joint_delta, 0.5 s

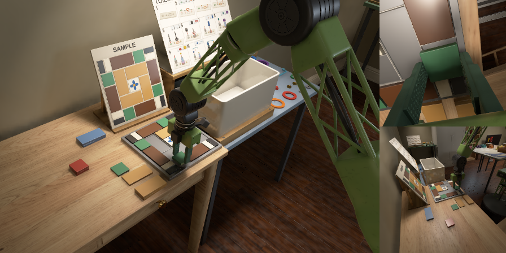R joints 5 41 108 0 32 88, 819 -61 36, -1 0 -100, -100 6 1, 45. Torso joints 533. Base. Camera 242 667 890, 48 -63 -61, -74 -66 10

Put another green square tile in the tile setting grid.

R499506506492482513490 B500500500
